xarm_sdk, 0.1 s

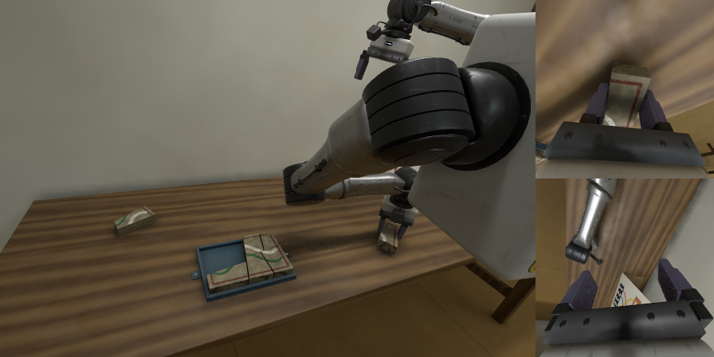R 444 23 467, 2 15 -99, 79 60 11, 94. L 325 -94 42, 0 0 -100, -64 -77 0, 49. Base. Camera -229 476 536, 85 -23 -47, -20 -97 10
right.set_servo_cartesian([444.3, 22.8, 466.5, 173.8, -6.3, 127.9])
right.set_gripper_position(850)
left.set_servo_cartesian([324.8, -93.5, 41.6, 179.9, -0.1, -39.8])
left.set_gripper_position(439)
base.move(0.0, 0.0, 0.0)

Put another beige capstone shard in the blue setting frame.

right.set_servo_cartesian([444.6, 23.2, 466.6, 173.8, -6.3, 127.9])
left.set_servo_cartesian([323.9, -58.2, 66.6, 179.9, -0.1, -31.3])
left.set_gripper_position(351)
base.move(0.0, -0.2, 0.0)
